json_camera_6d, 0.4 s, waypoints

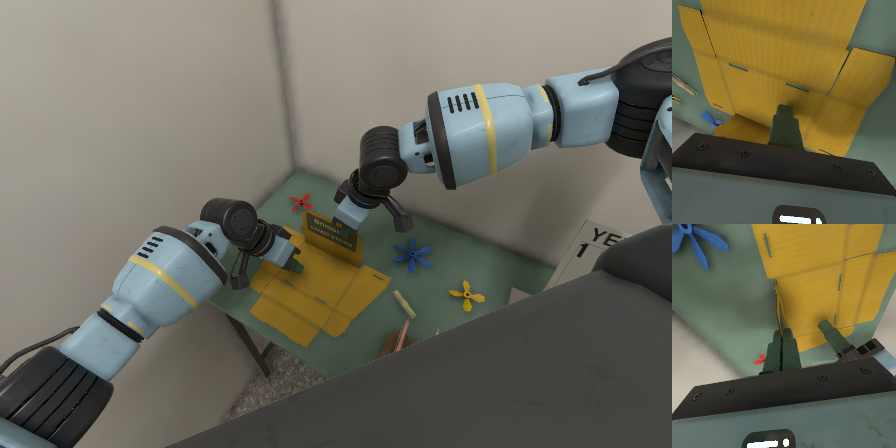R 22 12 622, -23 52 82, -51 66 -56, 1. L -85 95 669, 45 49 74, -75 -23 61, 0. Base. Head -21 50. Camera 596, 0 -65 -76
{"right": {"position": [0.022, 0.012, 0.622], "rotation": [0.833, 0.541, -0.116, -0.505, 0.657, -0.560], "gripper": 0.001}, "left": {"position": [-0.085, 0.095, 0.669], "rotation": [-0.475, 0.838, -0.268, -0.754, -0.230, 0.615], "gripper": 0.000}, "base": [0.000, 0.000, 0.000], "head": [-0.364, 0.865]}

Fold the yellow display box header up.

{"right": {"position": [0.012, 0.021, 0.616], "rotation": [0.834, 0.540, -0.116, -0.504, 0.659, -0.559], "gripper": 0.000}, "left": {"position": [-0.135, 0.050, 0.687], "rotation": [-0.471, 0.852, -0.230, -0.825, -0.333, 0.456], "gripper": 0.000}, "base": [0.000, 0.000, 0.000], "head": [-0.363, 0.865]}
